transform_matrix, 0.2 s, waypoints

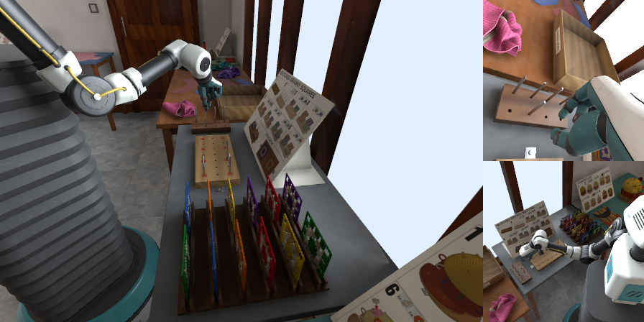R 543 -240 129, 6 3 -100, 91 41 6, 7, tips 15 31 124, 15 63 125, 6 43 74, -10 40 66, -21 39 59. Base. Camera -79 -847 445, 68 48 -56, 59 -81 3
matrix: -0.406 0.912 0.057 0.543 0.914 0.405 0.027 -0.240 0.002 0.063 -0.998 0.129; gripper: 0.007; thumb: 0.015 0.031 0.124; index: 0.015 0.063 0.125; middle: 0.006 0.043 0.074; ring: -0.010 0.040 0.066; little: -0.021 0.039 0.059
base: 0.000 0.000 0.000

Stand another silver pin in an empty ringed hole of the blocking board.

matrix: -0.427 0.903 0.055 0.563 0.904 0.426 0.030 -0.207 0.004 0.062 -0.998 0.126; thumb: 0.015 0.031 0.125
